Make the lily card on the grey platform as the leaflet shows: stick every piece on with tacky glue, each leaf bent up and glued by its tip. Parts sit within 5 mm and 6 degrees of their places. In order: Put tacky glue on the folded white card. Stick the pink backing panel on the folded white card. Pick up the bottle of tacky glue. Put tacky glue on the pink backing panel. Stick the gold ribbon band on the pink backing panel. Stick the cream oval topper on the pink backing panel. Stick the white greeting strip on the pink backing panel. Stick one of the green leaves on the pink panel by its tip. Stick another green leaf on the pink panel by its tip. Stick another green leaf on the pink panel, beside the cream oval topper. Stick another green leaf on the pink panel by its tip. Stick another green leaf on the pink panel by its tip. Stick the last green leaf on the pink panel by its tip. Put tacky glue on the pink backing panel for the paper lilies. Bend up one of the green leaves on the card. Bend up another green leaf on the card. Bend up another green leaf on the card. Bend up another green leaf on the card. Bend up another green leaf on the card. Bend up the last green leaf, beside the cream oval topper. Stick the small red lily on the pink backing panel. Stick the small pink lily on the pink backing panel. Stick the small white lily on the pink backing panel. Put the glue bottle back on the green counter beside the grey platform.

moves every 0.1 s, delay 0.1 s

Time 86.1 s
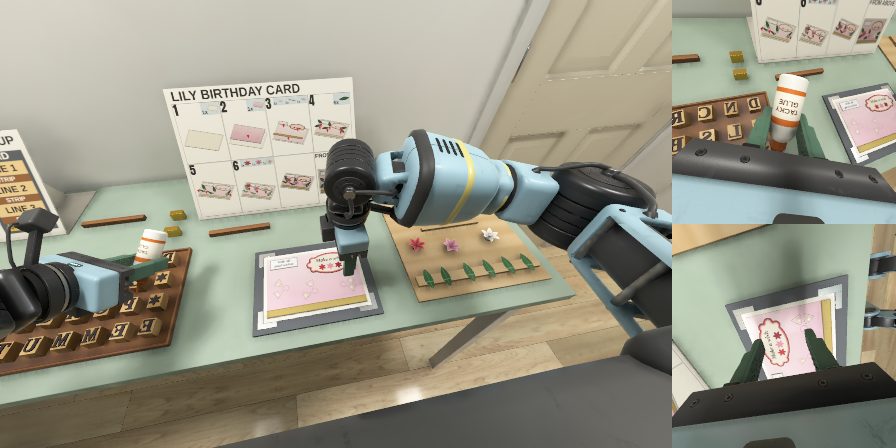C549 R510609318499600501518501402056e590559305 L419596311520567572596500473033e357552213 E490549

R560503492e556493476
R558505493
R554507494
R541507495
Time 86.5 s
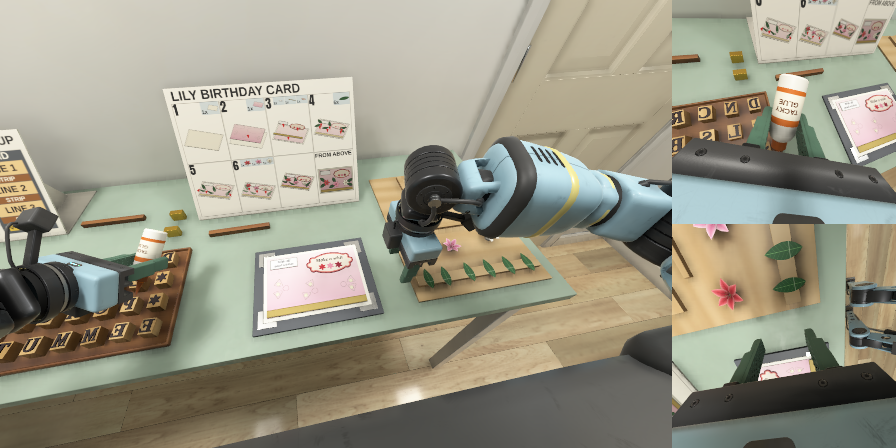C549 R536610315499600501518501402056e614557293 L419596311520567572596500473033e357552213 E490549

R528505496
R514502498
hold
hold
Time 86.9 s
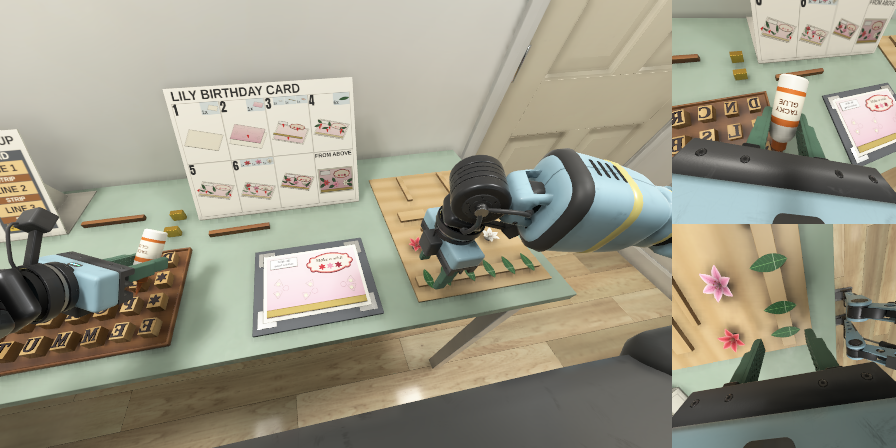C549 R547612314499600500518500402056e620556287 L419596311520567572596500473033e357552213 E490549

hold
hold
R500504500
R501507499
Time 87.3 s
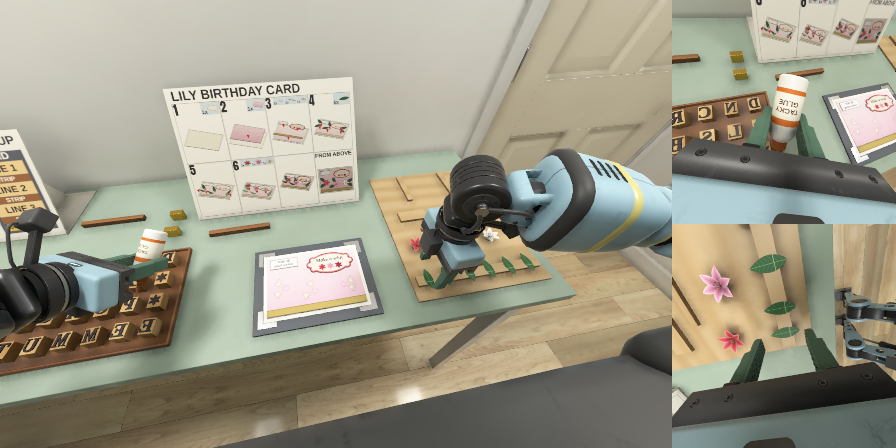C549 R547612314500600500518500402056e620556287 L419596311520567572596500473033e357552213 E490549

R501511499
R501513499
R500511499
R500507500
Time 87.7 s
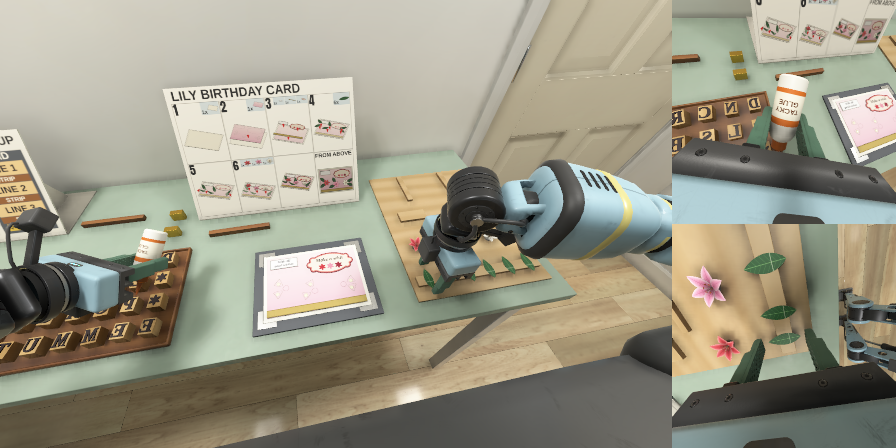C549 R547617313500600500518500402056e620558287 L419596311520567572596500473033e357552213 E490549

hold
R500501500
hold
hold
R500500500500500500497
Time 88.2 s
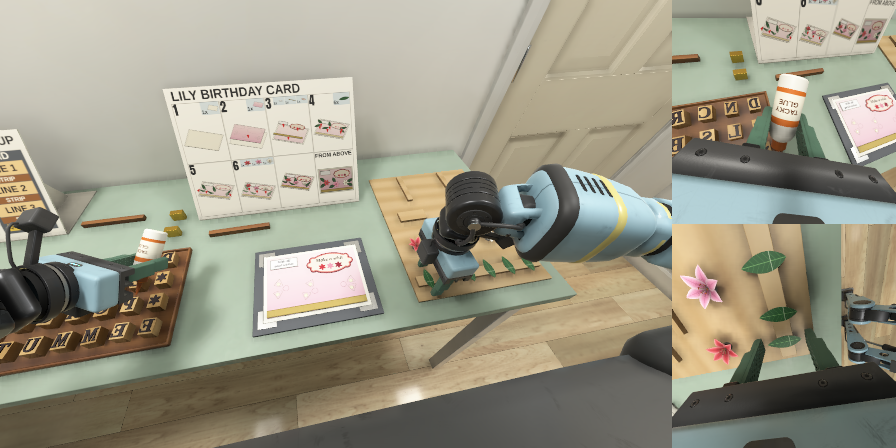C549 R547618314500600500518500402056e620559287 L419596311520567572596500473033e357552213 E490549

hold
R500500500500500500497
hold
R500499500500500500497
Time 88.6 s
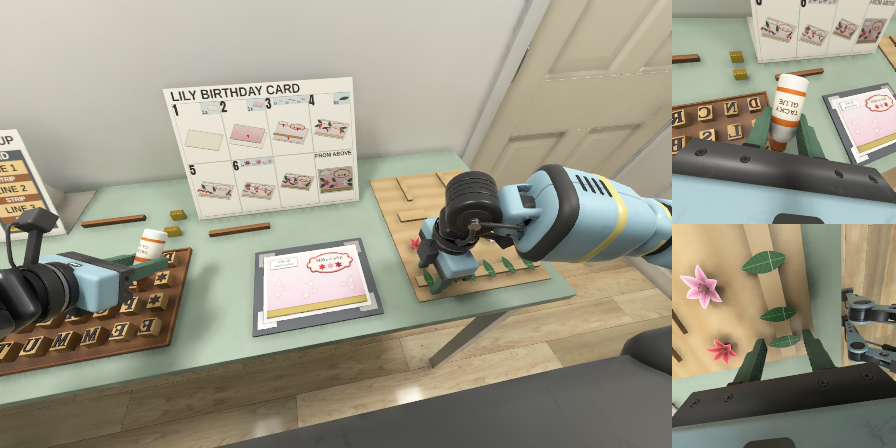C549 R547618314500600500518500402050e620559287 L419596311520567572596500473033e357552213 E490549

hold
R500500500500500500497
hold
R500500500500500500497
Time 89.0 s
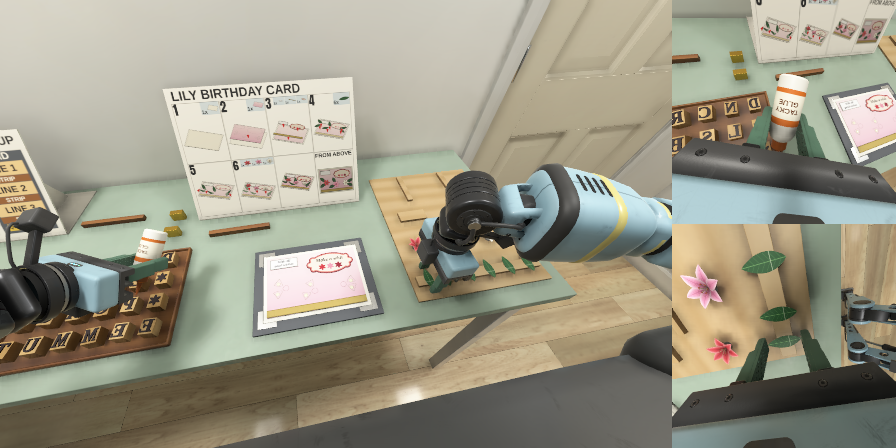C549 R547618314500600500518500402045e620559287 L419596311520567572596500473033e357552213 E490549

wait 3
R498496500500499500500
R494492500500498500500
R483488500500495500500
R471485500500491500500
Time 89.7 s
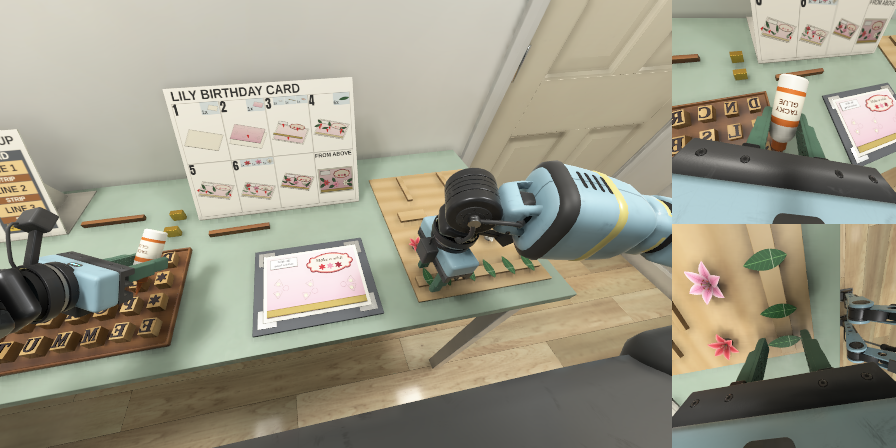C549 R545616314500600500520500402045e617558289 L419596311520567572596500473033e357552214 E490549

R455487500500487500500e462497529
R443490500500483500500
R439494500500482500500
R439497500500482500500
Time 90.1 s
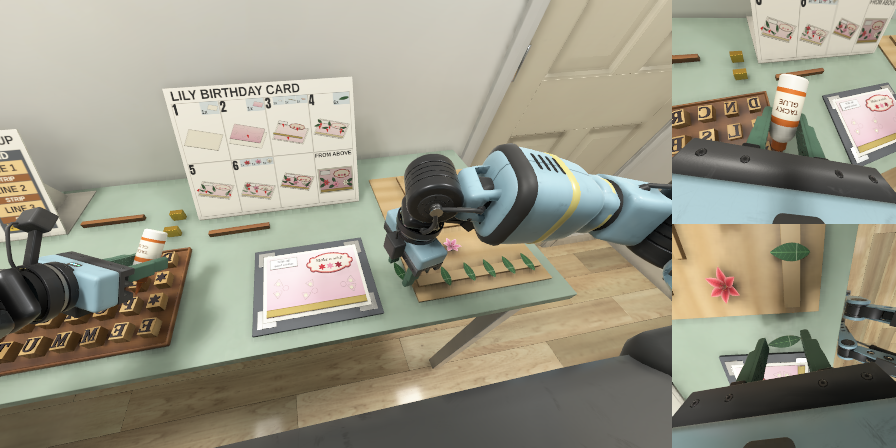C549 R524610313500600500541500409045e597558302 L419596310520567572596500473033e357552213 E490549

R438500499500481500500
R435500499500481500500
R434502500500481500500
R435504500500481501500
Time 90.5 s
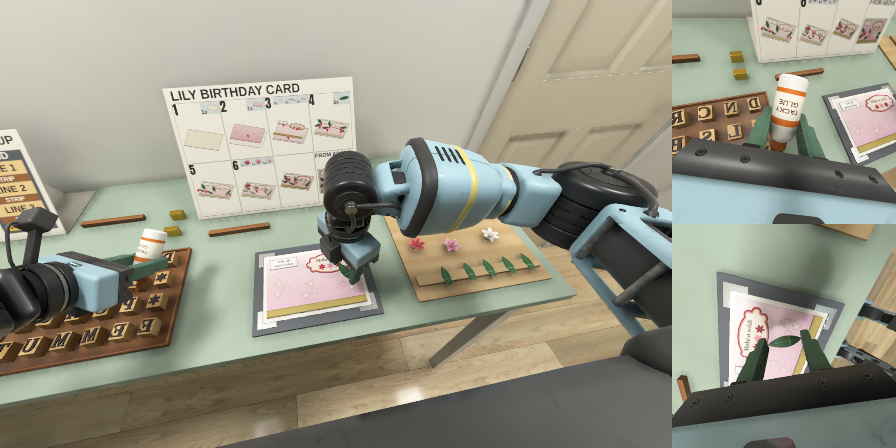C549 R496610313500600499565499424045e569559309 L419595310520567572596500474033e357552213 E490549

R441508500500482501500
R449510500500484501500
R461510500501488501500
R474508500501492501500
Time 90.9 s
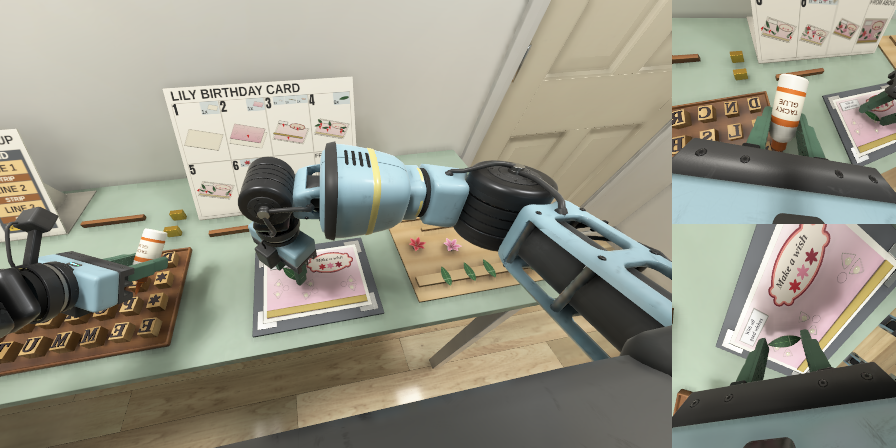C549 R471613313500600499583499444045e547559308 L419596310520567572596500473033e357552213 E490549

R488505501
R497502501500499500500
hold
hold
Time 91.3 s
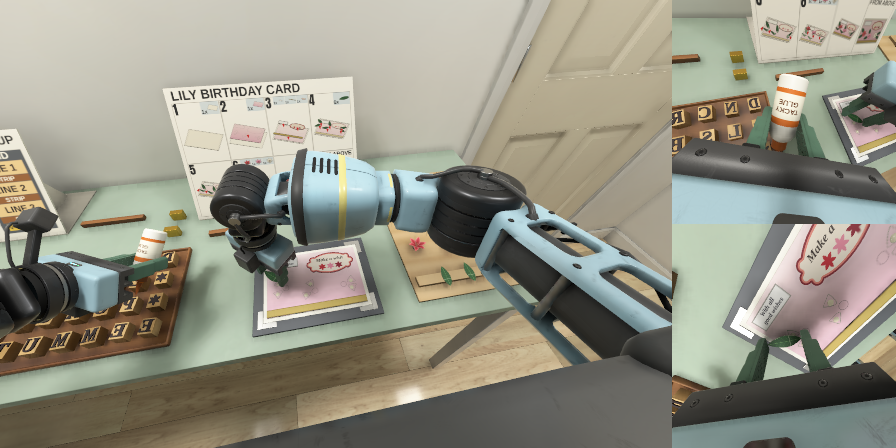C549 R466615313500600499586499448045e543560307 L419595310520567572596500473033e357552213 E490549

R500503500
R500507500
R500509500
R500507501
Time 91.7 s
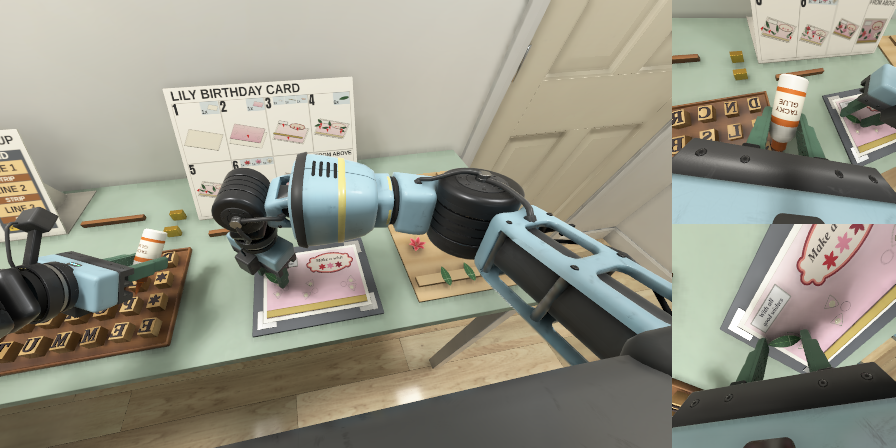C549 R466618313500600499585499448045e543561306 L419596310520567572596500473033e357552213 E490549

hold
R500501500
hold
hold
R500500500500500500506
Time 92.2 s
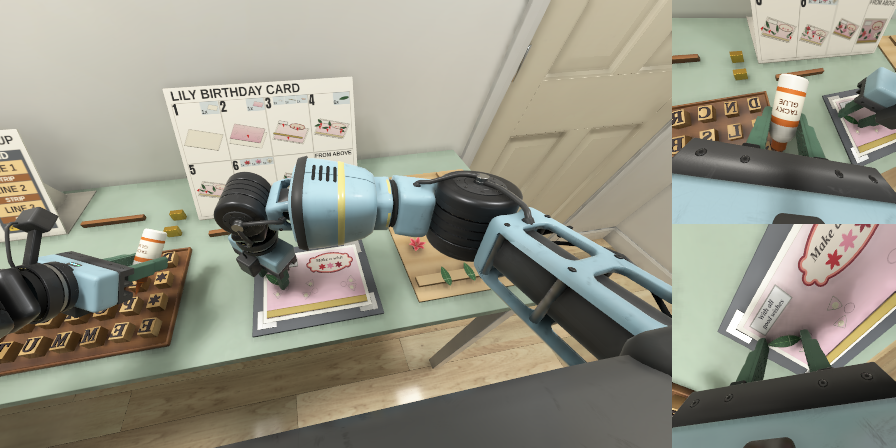C549 R466619313500600499585500448045e543561306 L419595310520567572596500473033e357552213 E490549

hold
hold
hold
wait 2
R500495500
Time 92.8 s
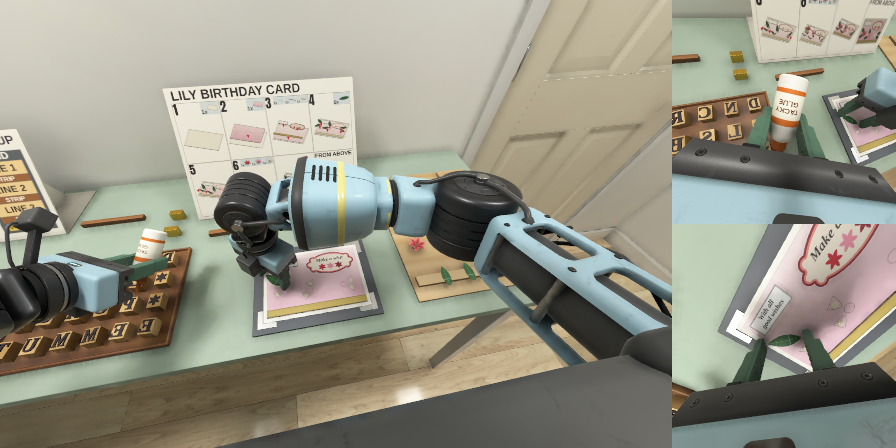C549 R466619313500600499585500448051e543561306 L419595310520567572596500473033e357552213 E490549

R503490500500501500506
R516484500500505500500
R532480501500509500500
R550482502500514500500
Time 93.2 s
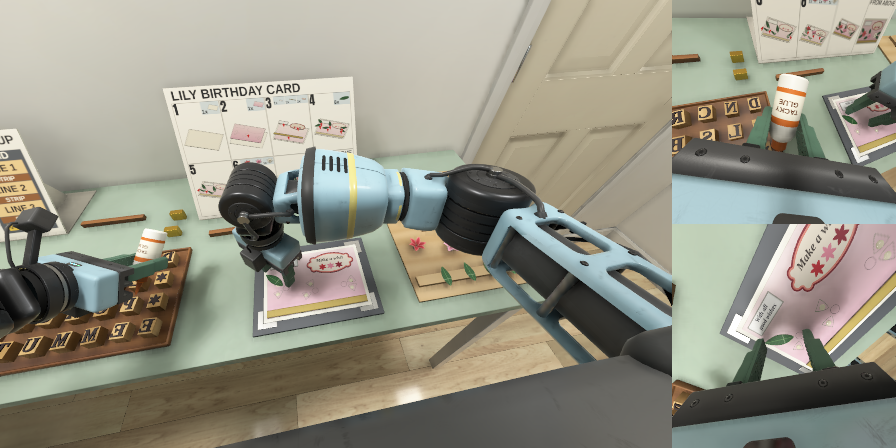C549 R473612313500600500582500442051e551559308 L419596311520567572596500473033e357552213 E490549

R563487502500518500500
R568493501500520500500
R567498501499519500500
R566500501499519500500
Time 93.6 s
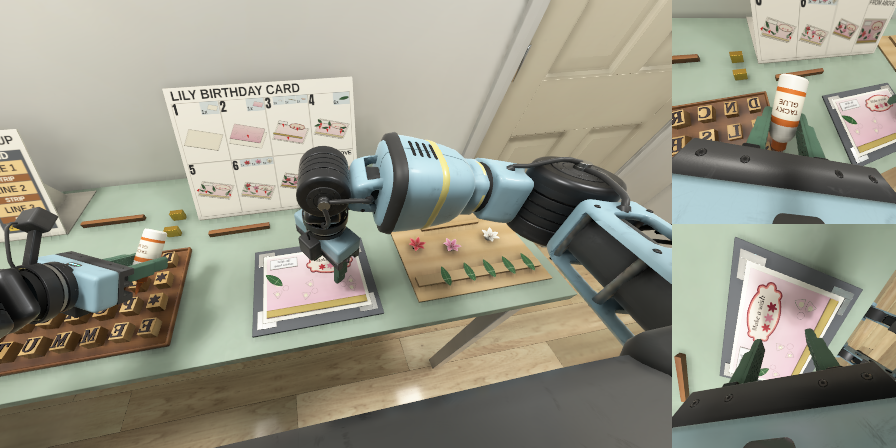C549 R501608314499600500562501422057e579558308 L419595310520567572596500473033e357552213 E490549

R567501501499519500500
R570501501500520499500e565494475
R572502502500520499500e564492468
R571505502499520500500e560493462
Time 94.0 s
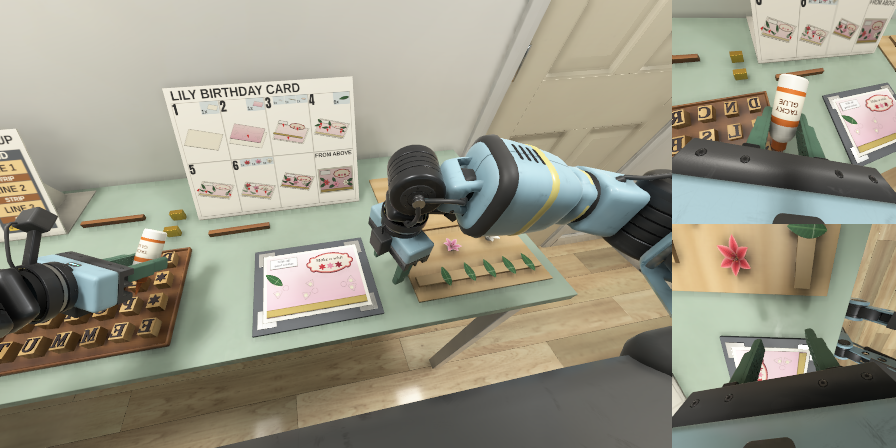C549 R532609315499600500536501407057e608556297 L419595310520567572596500473033e357552213 E490549

R566507501499519500500
R550507500500514499500
R531505500500509499500
R514503501
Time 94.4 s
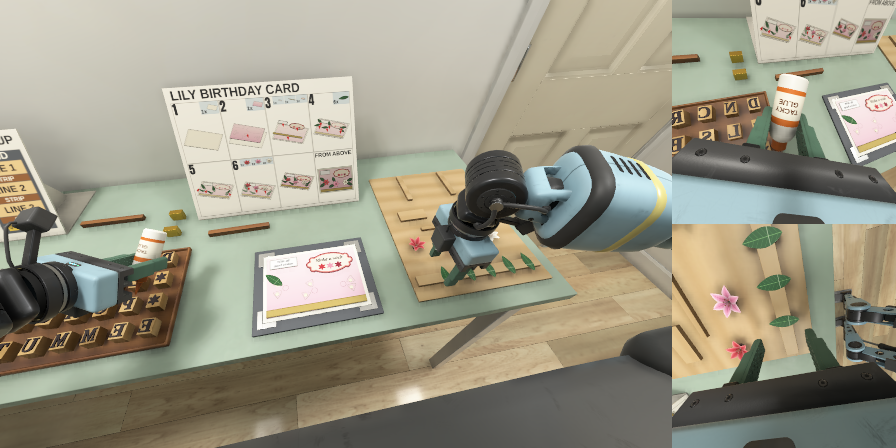C549 R554611315499600500515500401057e625554283 L419595310520567572596500473033e356552213 E490549

hold
hold
hold
R500503499
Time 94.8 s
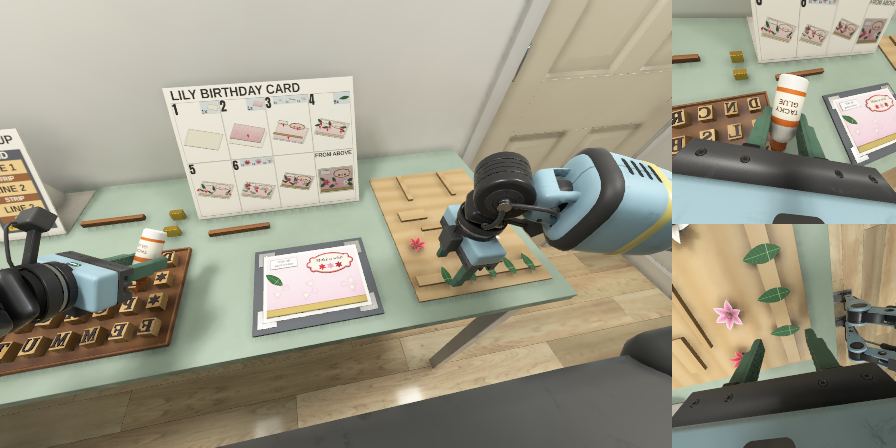C549 R555612315500600500514500401057e625554282 L419595310520567572596500473033e357552213 E490549

R500507499500501500500
R500511499
R500513499
R501511499
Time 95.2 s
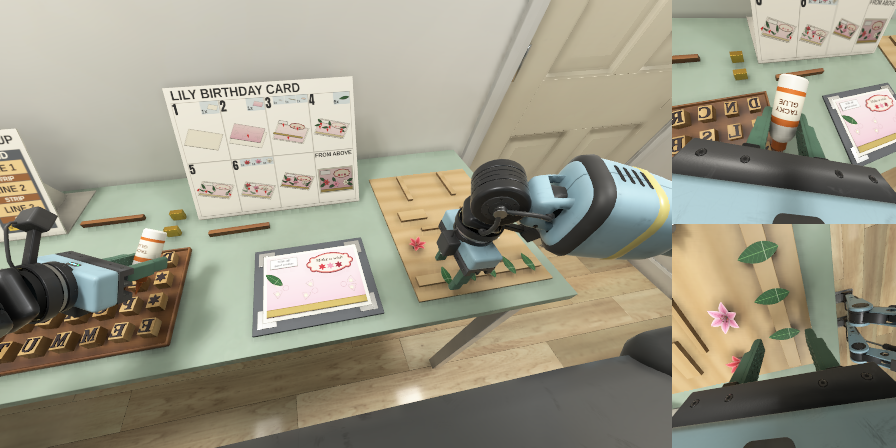C549 R555616315500600500513500401057e625556282 L419595310520567572596500473033e357552213 E490549

R500507500
R500503500
hold
hold
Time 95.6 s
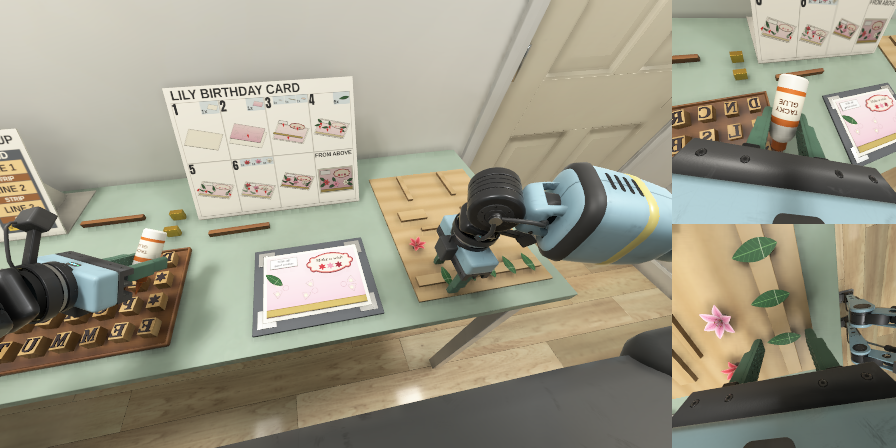C549 R555618315500600500513500401057e625557282 L419595310520567572596500473033e357552213 E490549

hold
R500500500500500500497
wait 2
R500500500500500500497
hold
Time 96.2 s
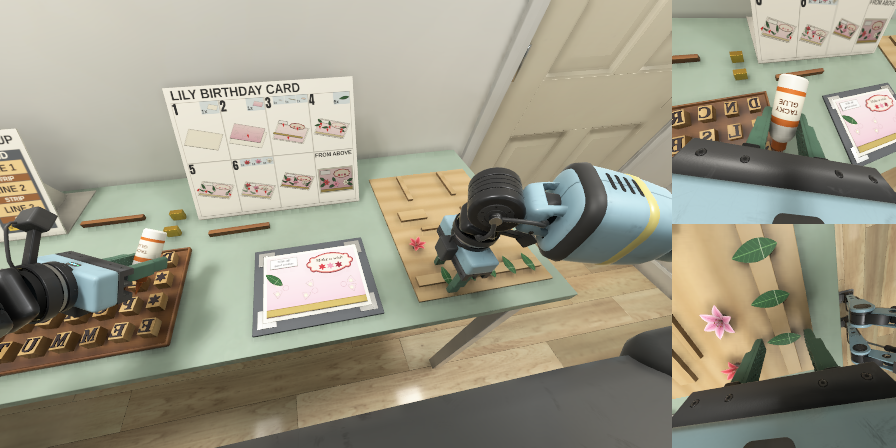C549 R555618315500600500513500401051e625557282 L419595310520567572596500473033e357552213 E490549

R500500500500500500497
hold
R500500500500500500497
hold
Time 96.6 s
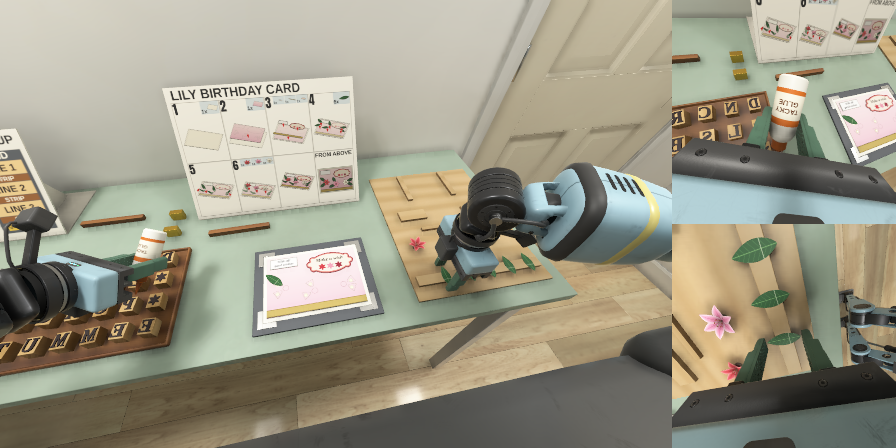C549 R555618315500600500513500401046e625557282 L419595310520567572596500473033e357552213 E490549

R500500500500500500497
hold
hold
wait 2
R498496500500499500500
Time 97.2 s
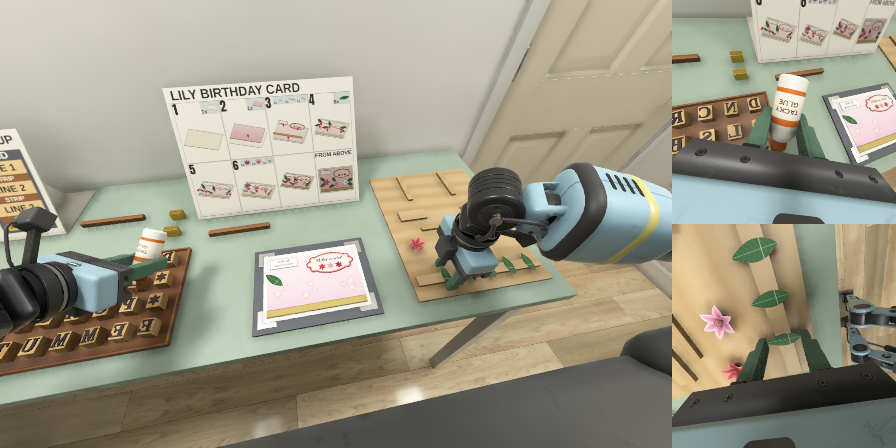C549 R555618315500600500513500401045e625557282 L419595310520567572596500473033e357552213 E490549

R494491499500496500500
R482487497500487500500
R469485495500478500500
R456487494500469500500e469499529
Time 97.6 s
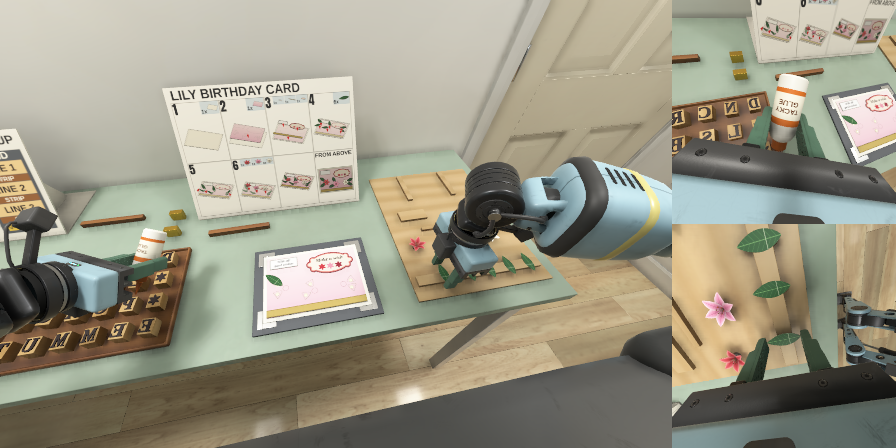C549 R550614314500600500527500404045e620556287 L419595310520567572596500473033e356552213 E490549

R447491493500462500500
R443495493500459500500
R442498492500459500500
R444499492500461500500
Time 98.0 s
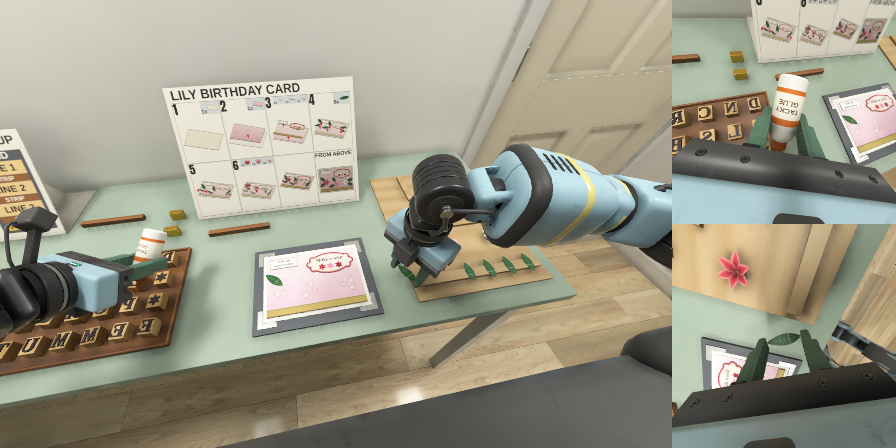C549 R527610311500600500575500434045e600557301 L419595310520567572596500473033e357552213 E490549

R446500492500462500500
R445500492500461500500
R443500492500459500500e443496513
R442501492500459501500e443495509
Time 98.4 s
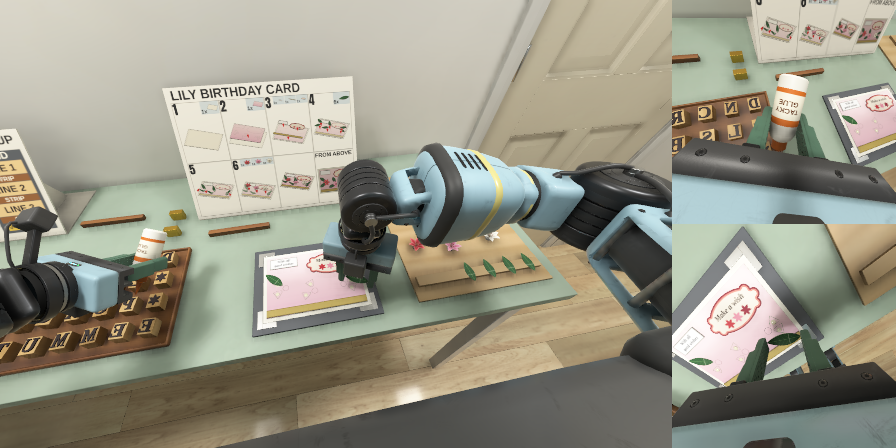C549 R502610307501600500599499489045e576557309 L419595310520567572596500473033e357552213 E490549

R442504492500459501500
R444508492500460500500
R448510493500463500500
R462510495500472501500
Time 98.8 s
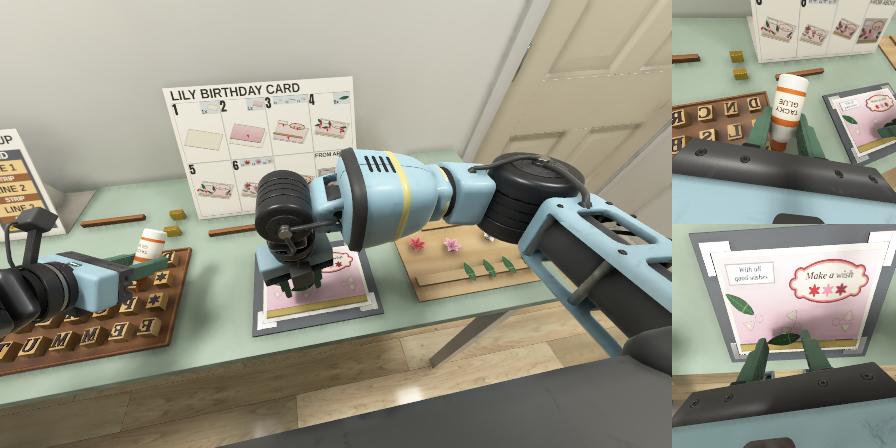C549 R477612303501600500587499548045e551557309 L419595310520567572596500473033e357552213 E490549

R476507497500481501500
R489504499500491501500
hold
R500500500500500500500
